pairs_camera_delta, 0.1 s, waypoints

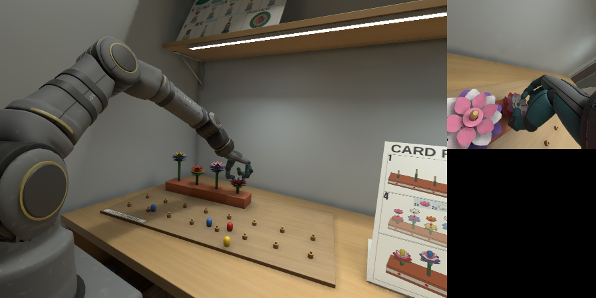R 50 103 769, -3 95 31, 99 -1 14, 13, tips 14 21 91, 14 56 92, 6 36 58. Base. Camera 314, 5 -99 -16

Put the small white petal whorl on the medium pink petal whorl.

position x=+1 y=+0 z=+0 rotation rx=+0.4 ry=+0.2 rz=+0.0 grip=+5 thumb thumb_x=-1 thumb_y=-4 thumb_z=+0 index index_x=+0 index_y=+3 index_z=+0 middle middle_x=+0 middle_y=+0 middle_z=+1 | base forward=+1 left=+0 turn_left=+0.0
